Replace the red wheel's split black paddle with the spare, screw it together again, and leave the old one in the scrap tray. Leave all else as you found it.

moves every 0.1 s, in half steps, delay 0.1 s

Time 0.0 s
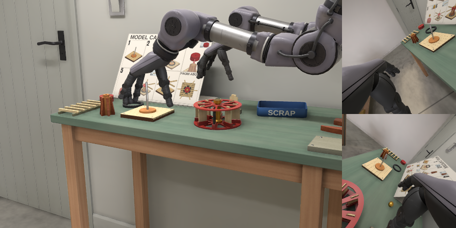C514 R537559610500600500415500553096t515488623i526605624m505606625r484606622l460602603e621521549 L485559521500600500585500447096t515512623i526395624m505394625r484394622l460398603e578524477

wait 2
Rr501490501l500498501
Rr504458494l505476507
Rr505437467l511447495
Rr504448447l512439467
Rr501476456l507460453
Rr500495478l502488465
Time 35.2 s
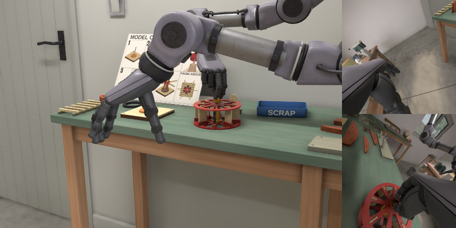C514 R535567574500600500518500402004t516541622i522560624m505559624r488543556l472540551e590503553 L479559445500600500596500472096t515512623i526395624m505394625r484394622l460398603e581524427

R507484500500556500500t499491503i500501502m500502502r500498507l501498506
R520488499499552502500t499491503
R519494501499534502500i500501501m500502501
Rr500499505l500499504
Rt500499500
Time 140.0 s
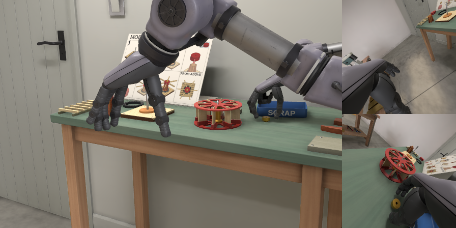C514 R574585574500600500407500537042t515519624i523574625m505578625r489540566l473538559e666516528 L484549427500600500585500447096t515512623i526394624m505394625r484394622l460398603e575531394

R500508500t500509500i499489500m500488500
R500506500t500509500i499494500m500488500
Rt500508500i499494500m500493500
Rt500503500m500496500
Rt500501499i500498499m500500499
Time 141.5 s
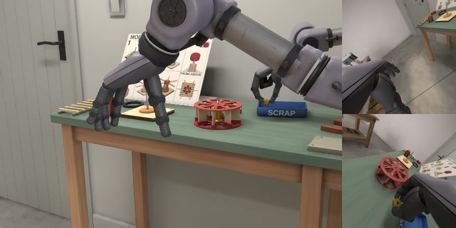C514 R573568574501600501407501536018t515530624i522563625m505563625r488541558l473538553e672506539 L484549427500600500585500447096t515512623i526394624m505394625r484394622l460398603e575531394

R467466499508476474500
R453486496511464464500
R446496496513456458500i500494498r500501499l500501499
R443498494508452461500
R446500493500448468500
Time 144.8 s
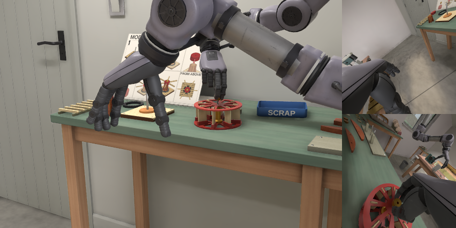C514 R536568573500600500514500401018t515530624i522563625m505563625r488543556l472540551e583504542 L484549427500600500585500447096t515512623i526394624m505394625r484394622l460398603e575531394

R500504500502470501500
R500506500501470498500
R499506502501472498500
R500508500500474500500
R502510501500476500500
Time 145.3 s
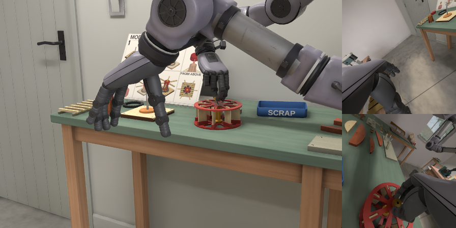C514 R536569573499600500540500408018t515530624i522563625m505562624r488543556l472540551e575499540 L484549427500600500585500447096t515512623i526394624m505394625r484394622l460398603e575531394

R500508500501482498500
hold
hold
hold
R500502500500522500500
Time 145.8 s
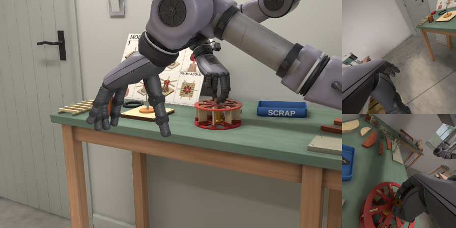C514 R536570573500600500550500413018t515530624i522563625m505563624r488543556l472540551e573496540 L484549427500600500585500447096t515512623i526394624m505394625r484394622l460398603e575531394

R500502500500548500500
R502504501500576500500
R502506501502598501500
R503506500500606503500
R504504498499608502500
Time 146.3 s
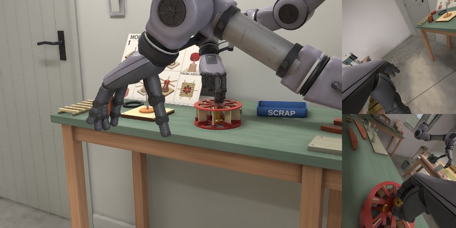C514 R536570574500600502491502400018t515531624i522563625m505563624r488543556l472540551e594510543 L484549427500600500585500447096t515512623i526394624m505394625r484394622l460398603e575531394

R504504498499610502500
R501504498499610502500
R502504497499608502500
R504504498499608502500
R504504498499608502500
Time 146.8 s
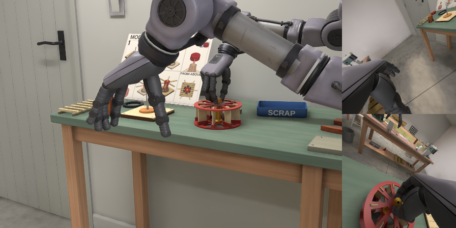C514 R536570573502600501411502454018t515531624i522563625m505563624r488543556l472540551e623521538 L484549427500600500585500447096t515512623i526394624m505394625r484394622l460398603e575531394

R501504498500608503500
R501504498500608503500
R502504497502608501500
R501504498500608500500
R501504498500610500500
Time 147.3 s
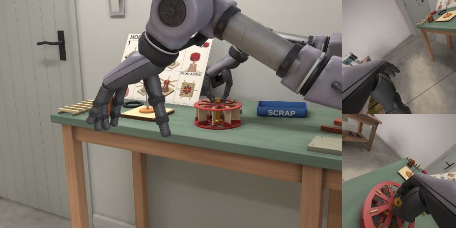C514 R536570573501600500414501550018t515530624i522563625m505563624r488543556l472540551e623529516 L484549427500600500585500447096t515512623i526394624m505394625r484394622l460398603e575531394

R501504498501606498500
R502504497501606498500
R502504497503610500500
R503504500503610500500t502509498m500495498l500501499
R501504498500608500500
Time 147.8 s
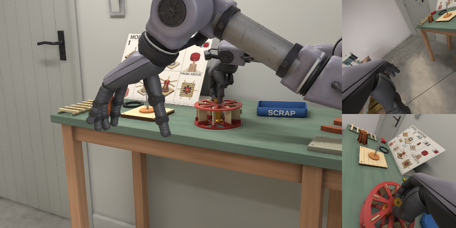C514 R535570573500600500495500600018t515530624i522563625m505563624r488543556l472540551e604528505 L484549427500600500585500447096t515512623i526394624m505394625r484394622l460398603e575531394

R501504498500610500500
R501504498500610500500
R502504497498608499500
R502502497498606499500
R501502498498606499500t501507499i500495499m500496499
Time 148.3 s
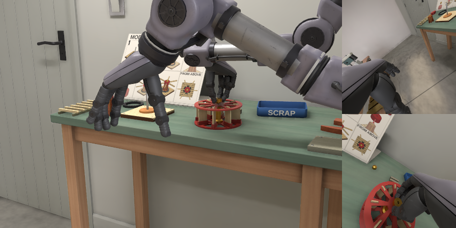C514 R535570574499600500581501558018t516530624i522563625m505563624r488543556l472541551e581516515 L484549427500600500585500447096t515512623i526394624m505394625r484394622l460398603e575531394

R501500498498588499500t500502500i500498500m500499500
R502498497498560499500t499500500i500501500m500501500
R502500497498532499500t500499500
Ri500501500m500501500
R500500500t500499500i500501500m500501500
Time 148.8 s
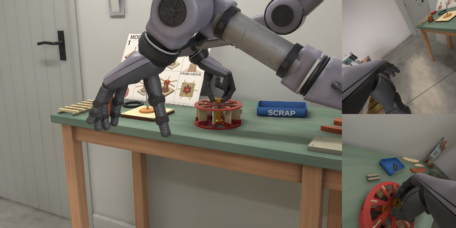C514 R536570573500600500600500503021t515528624i522565625m505564624r488543556l472541551e572506523 L484549427500600500585500447096t515512623i526394624m505394625r484394622l460398603e575531394

Rt500498500i500503500m500503500
Rt500496499i500504499m500504500
Ri500503500
Rt500498500i500502500m500503500r500498504l500498504
R500500500500492500500i500501500r500497506l500499504
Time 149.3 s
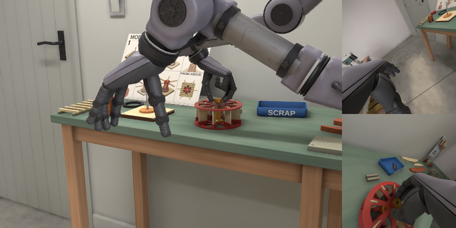C514 R536570573500600499600500503029t515524624i522569625m505568624r488542556l472540551e572506523 L484549427500600500585500447096t515512623i526394624m505394625r484394622l460398603e575531394

R500500500500472500500i500501500m500502501r500497507l500499504
R498500499500446500500r500499506l500499505
R498500499502418501500
R498500499502400501500r500501503l500499504
R502500497500394500500l500499502
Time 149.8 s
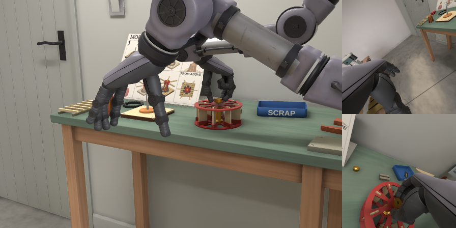C514 R535570573500600499581501558031t515524624i523570625m505570625r489540565l473538558e583517514 L484549427500600500585500447096t515512623i526394624m505394625r484394622l460398603e575531394

R501500498500394500500
R501500498502390501500
R500500500502392501500
R502500501502394501500
R500500500499394502500
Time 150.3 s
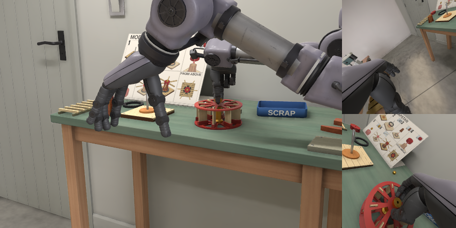C514 R535570573501600500494500600031t515524624i523570625m505570625r489540566l473537560e606528505 L484549427500600500585500447096t515512623i526394624m505394625r484394622l460398603e575531394

R501500498499392502500
R500500500500392503500
R502500501499394502500
R502498501499394502500
R499498502498392503500
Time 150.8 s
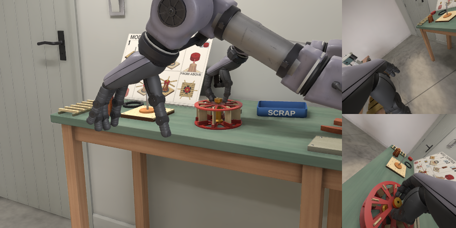C514 R536570573502600501412501548031t515524624i523570625m505570625r489540566l473537560e625529518 L484549427500600500585500447096t515512623i526394624m505394625r484394622l460398603e575531394

R500500500496394502500
R502500501497392500500
R500498503497392500500
R499498502496392499500
R498496503496392499500
